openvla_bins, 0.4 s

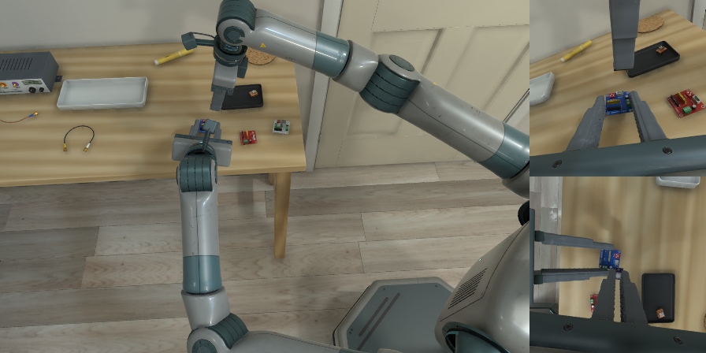R -118 -180 986, -25 44 86, 5 -88 47, 8. L -147 -127 1027, -5 -48 87, 99 12 12, 41. Camera 865, -2 -51 -86

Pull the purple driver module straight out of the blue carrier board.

154 88 165 132 140 123 16 122 136 144 124 148 112 64
